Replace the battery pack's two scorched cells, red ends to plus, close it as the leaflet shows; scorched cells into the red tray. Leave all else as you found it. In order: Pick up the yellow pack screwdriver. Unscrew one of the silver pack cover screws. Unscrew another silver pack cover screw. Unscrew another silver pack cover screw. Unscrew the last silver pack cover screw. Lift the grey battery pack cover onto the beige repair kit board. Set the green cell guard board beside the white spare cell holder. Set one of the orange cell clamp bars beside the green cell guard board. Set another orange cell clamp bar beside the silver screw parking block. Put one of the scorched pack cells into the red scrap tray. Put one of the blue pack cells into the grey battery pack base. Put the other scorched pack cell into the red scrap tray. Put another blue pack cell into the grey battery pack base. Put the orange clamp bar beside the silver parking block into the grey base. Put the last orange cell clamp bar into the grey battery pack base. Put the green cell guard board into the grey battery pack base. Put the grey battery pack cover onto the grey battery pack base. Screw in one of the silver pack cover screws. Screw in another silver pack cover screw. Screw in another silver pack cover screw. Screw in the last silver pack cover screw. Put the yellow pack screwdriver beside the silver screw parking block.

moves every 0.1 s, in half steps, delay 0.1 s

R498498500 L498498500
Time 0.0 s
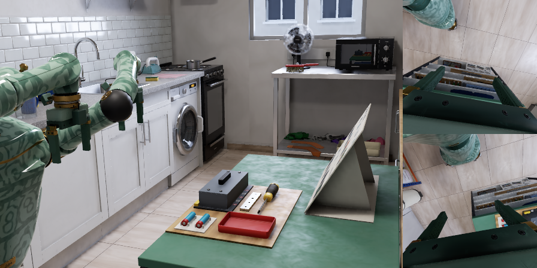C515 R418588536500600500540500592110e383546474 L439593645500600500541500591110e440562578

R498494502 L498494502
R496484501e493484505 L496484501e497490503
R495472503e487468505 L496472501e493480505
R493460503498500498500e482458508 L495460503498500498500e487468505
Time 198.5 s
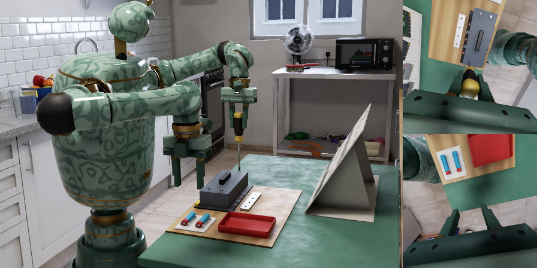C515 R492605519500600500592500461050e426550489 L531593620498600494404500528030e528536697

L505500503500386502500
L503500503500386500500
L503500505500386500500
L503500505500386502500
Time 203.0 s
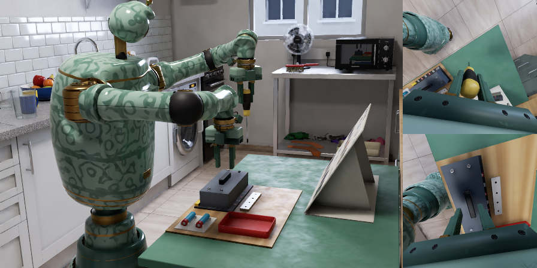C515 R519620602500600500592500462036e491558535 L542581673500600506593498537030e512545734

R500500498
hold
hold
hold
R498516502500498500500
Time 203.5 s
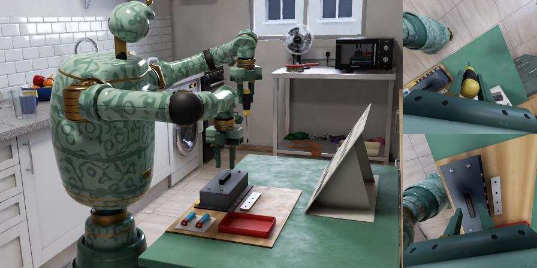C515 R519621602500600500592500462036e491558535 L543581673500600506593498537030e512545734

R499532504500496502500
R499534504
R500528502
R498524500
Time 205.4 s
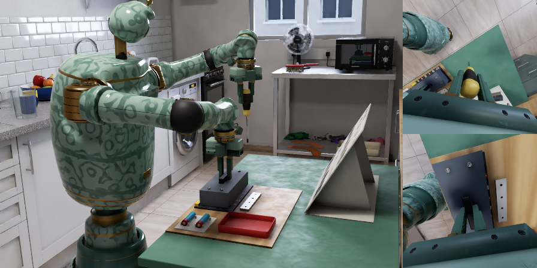C515 R519630602500600500593500463016e491563536 L543581673500600506593498537030e512545734

R498498500
hold
R498498500
hold
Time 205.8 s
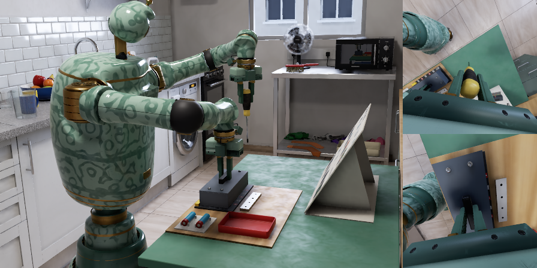C515 R519630602500600500593500463016e491563536 L543581673500600506593498537030e512545734

hold
hold
R500494500
R500488502
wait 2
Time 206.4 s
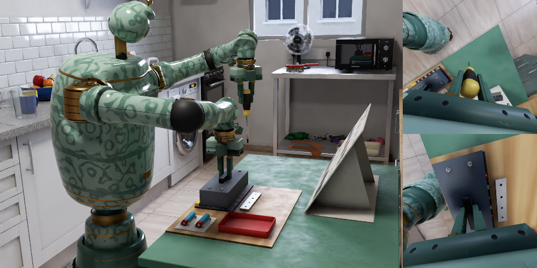C515 R519629603500600500593500463016e491563536 L543581673500600506593498537030e512545734

hold
R498490500
R498486500
hold
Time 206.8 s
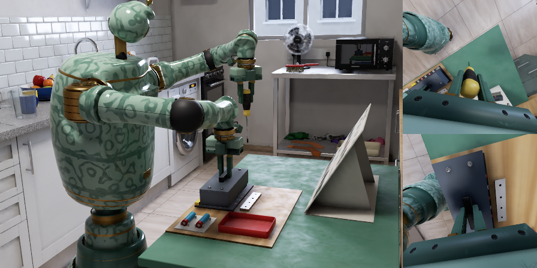C515 R519628603501600501593500463016e491562536 L543581673500600506593498537030e512545734

hold
R498494500
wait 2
R498498500
R498502500
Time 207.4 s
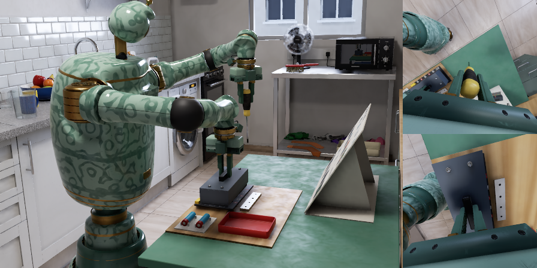C515 R519628603500600500593500463016e491562536 L543581673500600506593498537030e512545734

R498506500
R498508502
R500506502498500502500
R500504500
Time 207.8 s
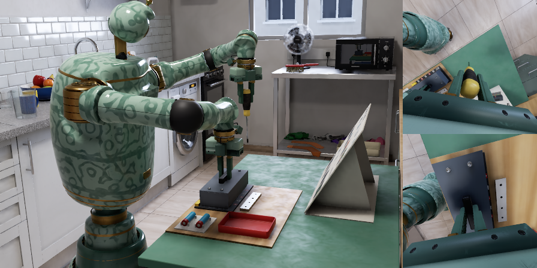C515 R519630602500600501593500463016e491563536 L543581673500600506593498537030e512545733

hold
R498500500
hold
hold
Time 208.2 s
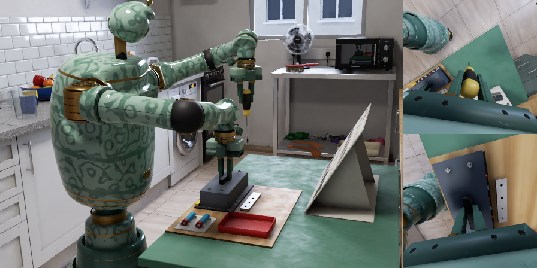C515 R519631603500600500593500463016e491563537 L543581673500600506593498537030e512545734

R500498500500500500521 L493500476500518500500
R500496500 L487500448498538500500
R498482500 L480500424498556500500
R497464497500500500514 L475502407498570502500
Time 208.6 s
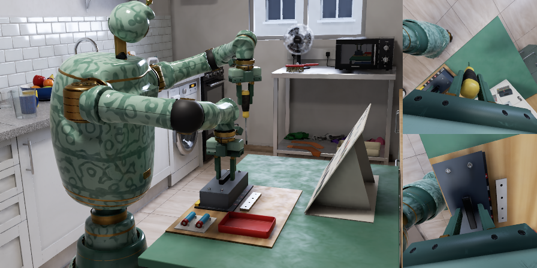C515 R519630603500600500593500463037e491563537 L541581666500600505598499519030e514545730

R494452482 L473502398496576501500
R486450460 L474502394496576499500
R477462427 L474502392496576499500
R468472401 L472502392496576499500
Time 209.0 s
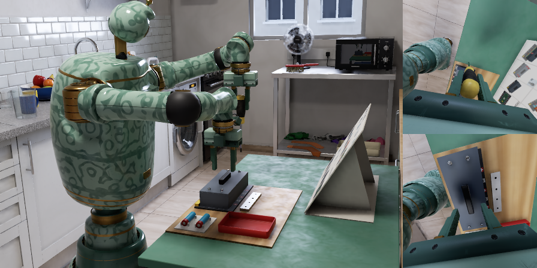C515 R517620596500600500593500463051e489557532 L535582643502600503593499463030e523542715

R464478390 L471502389497578497500
R462478390 L471502389498578498500
R462478390 L469502389498576498500
R465478388500502502500 L467500387497576497500
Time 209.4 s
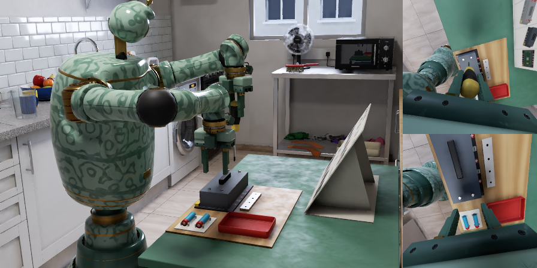C515 R509615573500600500593500463051e475552512 L529583620503600502556500417030e529540694

R465478388 L468500385497578495500
R463480388 L465502386499576496500
R463480388498502500500 L464502390499574496500
R462478390 L467502399497568495500
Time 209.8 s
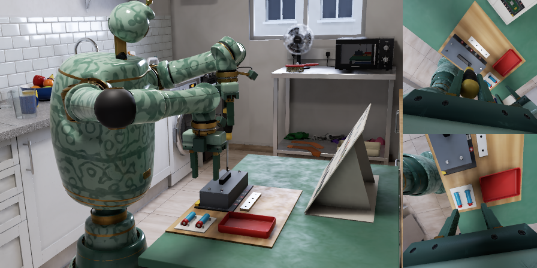C515 R502611548500600501593500462051e454549497 L522584595505600500502499400029e528536670

R464478390 L474508423497554495500
R468480395 L482514449499538496500
R473484414 L491522474498522498500
R480488440 L498526491
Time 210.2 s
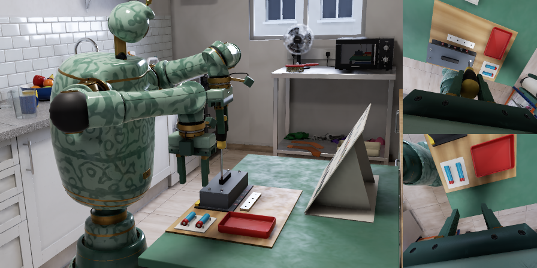C515 R494606525501600501592500462051e433549490 L516587580507600497466500406029e524536654

R490492469 L500518498
R496498489 L500504500500500500500
R498500498
hold
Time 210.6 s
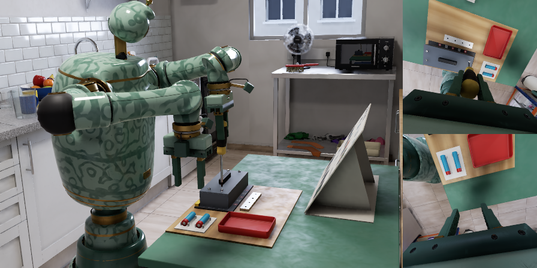C515 R492605519500600500592500462051e426550489 L516590579507600497464499407029e524538653

hold
hold
R500498502
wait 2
L500500502
L500506500
L498512498500508500500
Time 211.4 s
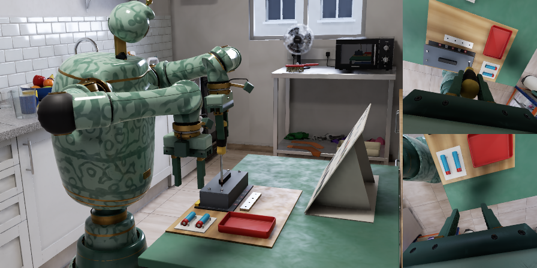C515 R492605519500600500592500462051e427550489 L516590579507600497464500407029e524538653

R500500502 L497510495500544500500
L497506495500584500500
L497502497498600498500
L495502497498602498500
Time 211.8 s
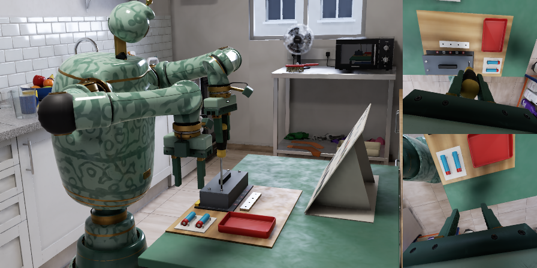C515 R492605520500600500592500462051e427550489 L516592578505600496435500424029e524538653

L494504499498604498500
L492504498498606498500
L492502500498606498500
L494500501500604498500
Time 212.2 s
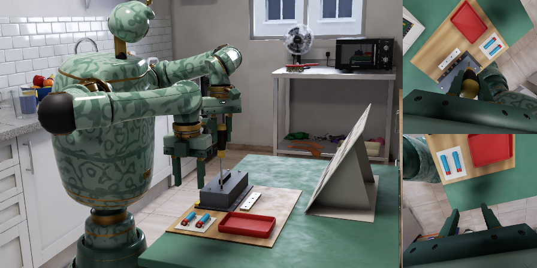C515 R492605520500600500592500462051e427550489 L515593578501600493400500493029e524537654

L494500501500604498500
L493502503498604498500
L493502505498606498500
L495502505498606498500
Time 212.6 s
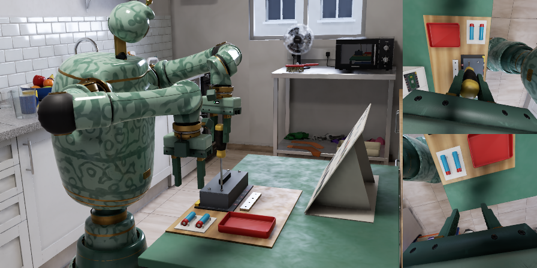C515 R492605520500600500592500462051e427550489 L514593578496600495425500566029e523535653

L497502505500604498500
L497502505500604498500
L499502506498604498500
L499502506498606498500
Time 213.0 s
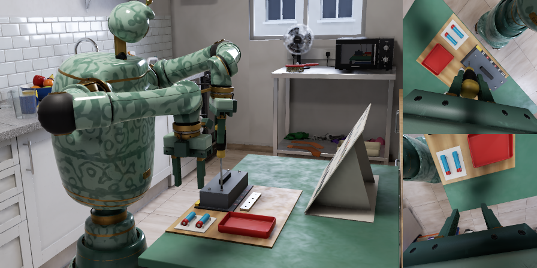C515 R492605520500600500592500462051e427550489 L513593579494600500495500600029e522532652

L501502506500606498500
L501502504500598498500
L502502502500560500500
hold
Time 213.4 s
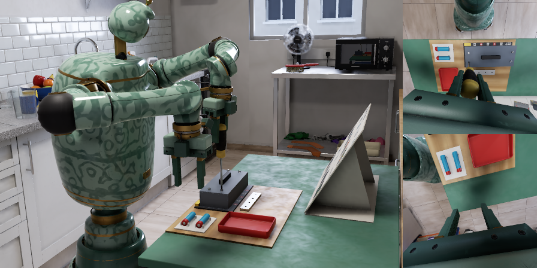C515 R492605520500600500592500462051e427550489 L513593580496600505567499574029e520530650

hold
L498500502500500500500
L498500500500492500500
L498500498500450502500
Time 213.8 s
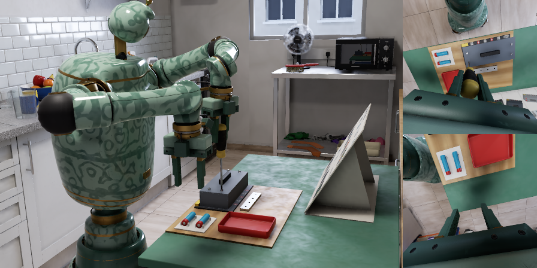C515 R492605520500600500592500462051e427550489 L513593580497600505574499568029e520530650

L497500497500408502500
L497500495500390502500
L499500494502386502500
L501500494502384502500
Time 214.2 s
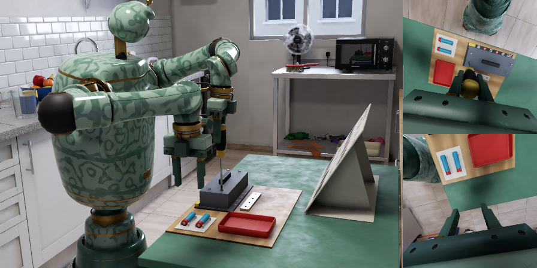C515 R492605520500600500592500462051e427550489 L513593579495600502525500597029e521531651

L501502496500384502500e512518513
L503502497500384502500
L505502497502384502500
L505502497502386502500
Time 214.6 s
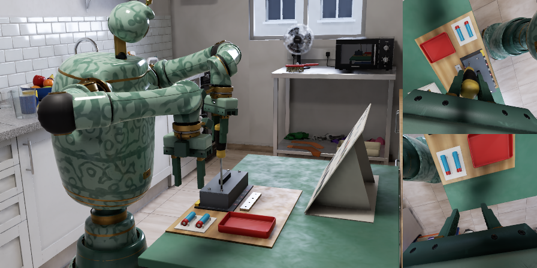C515 R492605520500600500592500462051e427550489 L513593578496600496441501581029e523534653

L504502499502386502500
L506502501502384502500
L506502501502384502500
L505502503502386502500e503512497
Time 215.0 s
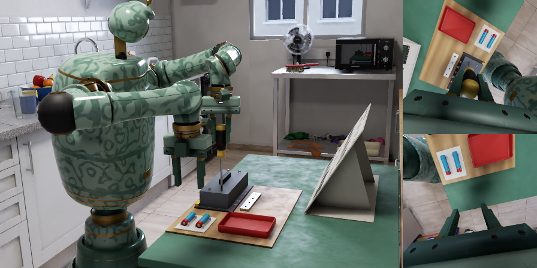C515 R492605520500600500592500462051e427550489 L515593578500600493400500506029e524535654

L503502503502386502500
L503502505502386502500
L503502507502386502500
L501502506502384502500
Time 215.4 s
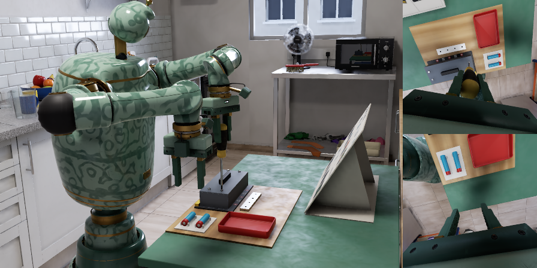C515 R492605520500600500592500462051e427550489 L516593578505600495432500427029e524537654

L500502508502384502500
L498502508502386502500e501518488
L498504508502386502500
L497504505502386502500
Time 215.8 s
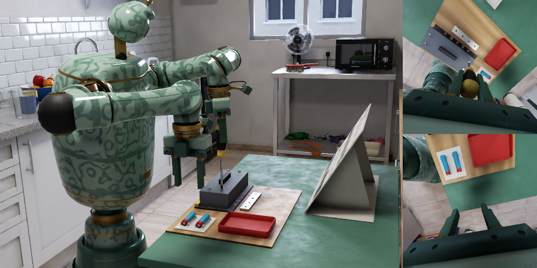C515 R492605520500600500592500462051e427550489 L516593580507600500513499401029e524539652

L495504505502386502500
L495504505502384502500
L495504505502384502500
L495504503502384502500
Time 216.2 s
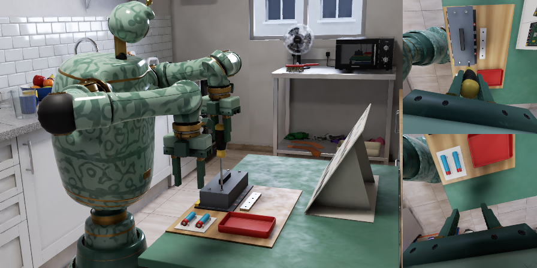C515 R492605520500600500592500462051e427550489 L515592581505600504584498446029e524542650

L494504501502392502500e503532497
L496504501502434500500
L500504502502478500500
hold
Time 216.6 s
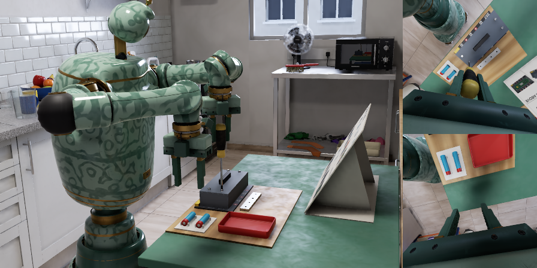C515 R492605520500600500592500462051e427550489 L514592581500600506599499515029e524547649

hold
L500492502
L500482502502508498500
L498482502502542498500
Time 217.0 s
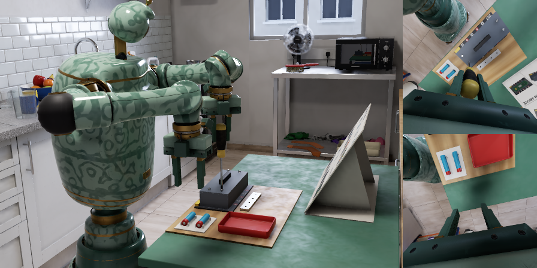C515 R492605520500600500592500462051e427550489 L514592581500600506599499517029e524547649

L496488501502578500500
L493494503500596500500
L489496504498598500500
L485496505498598500500
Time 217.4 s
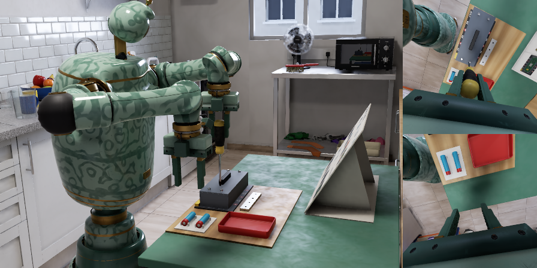C515 R492605520500600500592500462051e427550489 L514590581503600507595500467029e523541649

L482498506498598500500
L480498506498598500500
L480500506498598500500
L483502502498598498500
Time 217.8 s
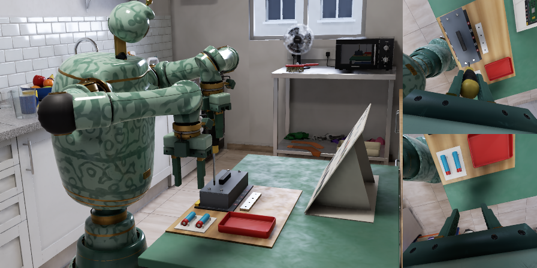C515 R492605520500600500592500462051e427550489 L510589582506600503547500411029e523538652

L487506501500598498500
L490506498500598500500
L493504496498590502500
L496502499498556500500
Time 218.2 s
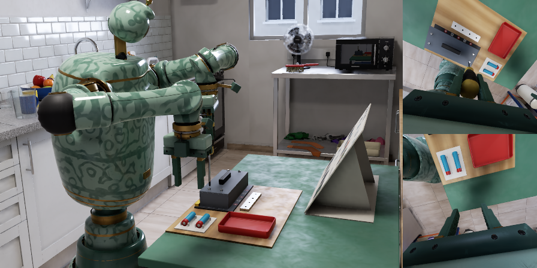C515 R492605520500600500592500462051e427550489 L507591582507600499473501404029e523536653

hold
L498498500500502500500
hold
hold
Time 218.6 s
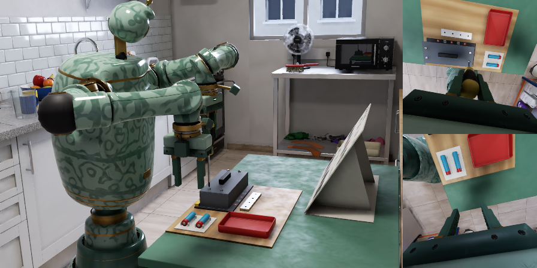C515 R492605520500600500592500462051e427550489 L507591582506600497450500413029e524535654

L500498498
L503498497
hold
hold
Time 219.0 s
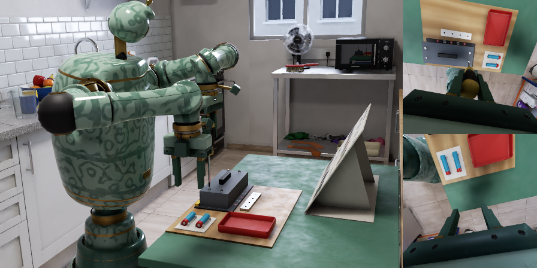C515 R492605520500600500592500462051e427550489 L507591581506600497450500413029e523535654

L498498500
hold
hold
L500504500
L500508500500506500500
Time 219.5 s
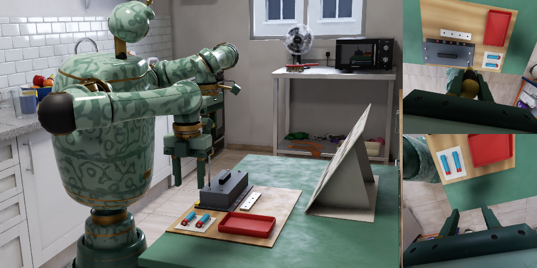C515 R492605520500600500592500462051e427550489 L507591581506600497450500413029e523535653

L498508498500538500500
L497504495498570500500
L495502495496582499500
L495502495496586499500
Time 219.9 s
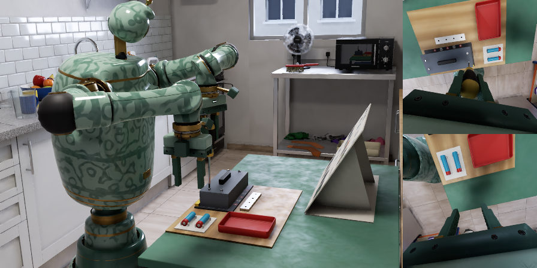C515 R492605520500600500592500462051e427550489 L507592581504600496423501436029e523535653

L495502497496586501500
L495502497496586501500
L495500497496586499500
L494500499496586499500
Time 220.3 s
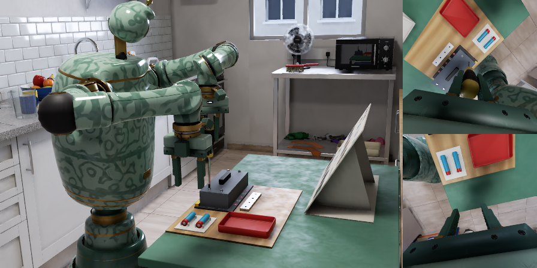C515 R492605520500600500592500462051e427550489 L506593580500600495400500496029e523534654

L494500499496584501500
L494502501496584501500
L494502501496586499500
L496500501496586499500
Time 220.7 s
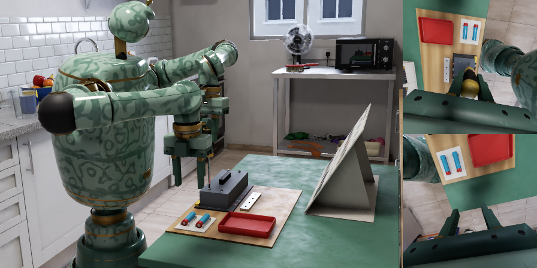C515 R492605520500600500592500462051e427550489 L505593581496600496418499557029e523533654

L496502501496586501500
L497502503498586502500
L497502503496586499500
L497502503496584499500
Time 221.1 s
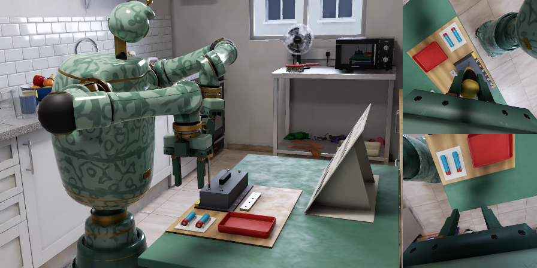C515 R492605520500600500592500462051e427550489 L504593581493600500470498595029e522532653

L499502504498586500500
L499500504498586500500
L499502504496584499500
L501502504496584499500
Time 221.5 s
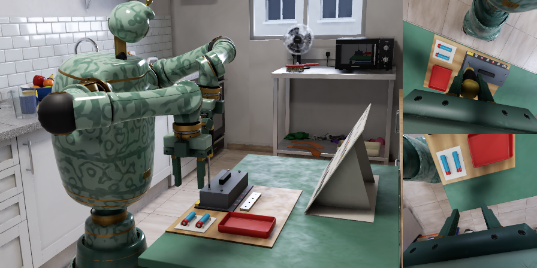C515 R492605520500600500592500462051e427550489 L504593582494600505534497594029e520530651

L503502503496586499500
L504502501498580500500
L502502500498550500500
hold
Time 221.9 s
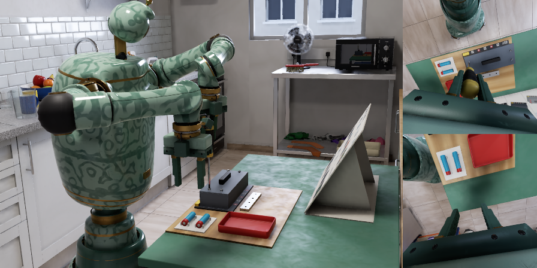C515 R492605520500600500592500462051e427550489 L505593583496600508581498558029e519528650

hold
L500502498498500500500
hold
hold
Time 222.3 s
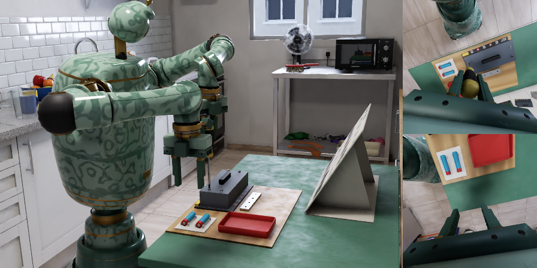C515 R492605520500600500592500462051e427550489 L505593583497600508583498555029e519528650

L497502497498450500500
L495502495500400500500
L497502493500384500500
L497502493500384500500
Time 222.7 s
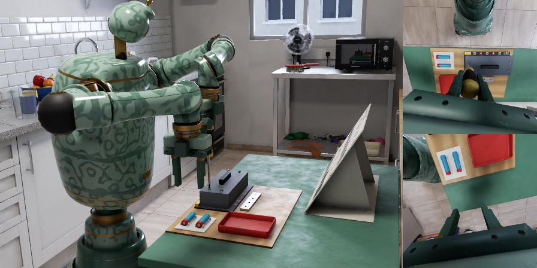C515 R492605520500600500592500462051e427550489 L504593583495600506549497587029e519528651

L499502494500382500500
L501502494500382502500
L503502495500382502500e514518511
L503502495500382500500
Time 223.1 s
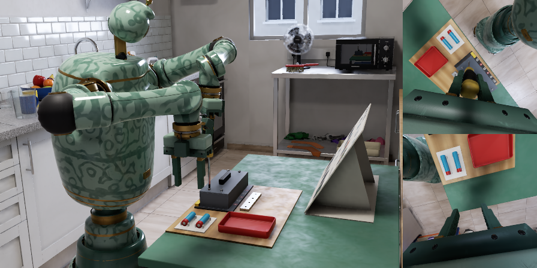C515 R492605520500600500592500462051e427550489 L504593581494600500465498594029e521530653

L503502495500382500500
L505502495500382500500
L507502497500382500500
L506502499500382502500e507514506
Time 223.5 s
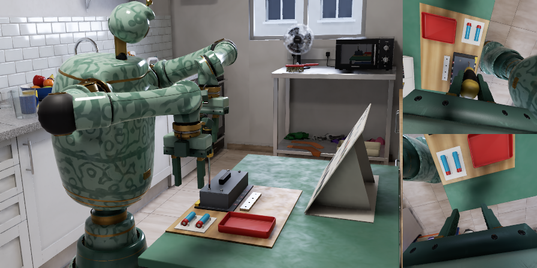C515 R492605520500600500592500462051e427550489 L505593580498600496405499533029e522532654

L506502501500382500500
L506502501500382500500
L505502503500382500500
L503504505500382500500e503516495
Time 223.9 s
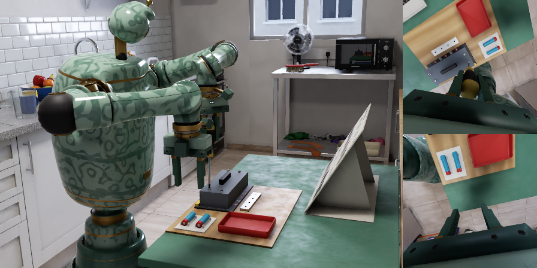C515 R492605520500600500592500462051e427550489 L507593581503600496415501448029e523533654

L503504505500382500500
L503504505500382500500
L501504506500382500500
L501504506500382500500
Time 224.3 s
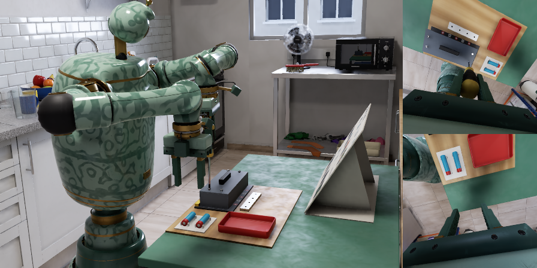C515 R492605520500600500592500462051e427550489 L507593582507600500486501401029e523535652

L499504506500382500500
L497504505500382500500
L495504505500382500500e505528495
L495504503500382500500
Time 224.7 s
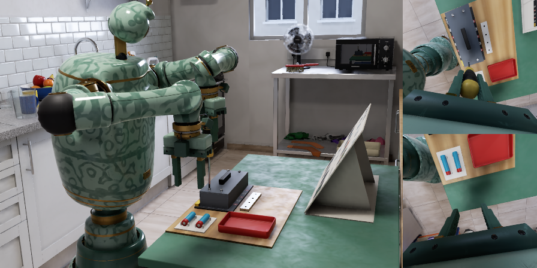C515 R492605520500600500592500462051e427550489 L507593583506600506567501426029e523538651

L495504503500382500500
L496504501500390500500
L498504502500430500500
L500504500500472500500
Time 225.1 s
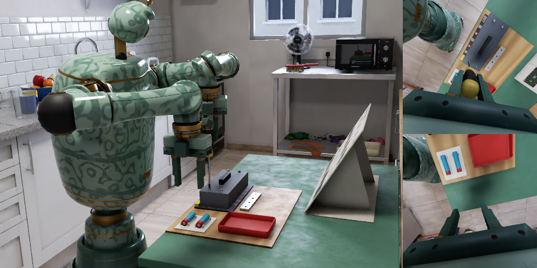C515 R492605520500600500592500462051e427550489 L506592584501600508600500497029e524543650

hold
hold
L500492500
L501482504500506498500
